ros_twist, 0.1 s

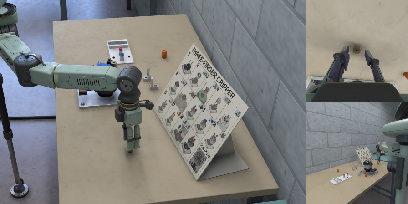R 771 -393 53, 0 0 -100, -50 86 0, 44. Base. Camera 923 -1683 1139, -5 81 -58, 100 8 3

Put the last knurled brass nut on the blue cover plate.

twist: {linear: {x: 0.000, y: 0.000, z: -0.061}, angular: {x: 0.00, y: 0.00, z: 0.00}}
gripper: {position: 0.044}
cmd_vel: {linear: {x: 0.000, y: 0.000}, angular: {z: 0.00}}
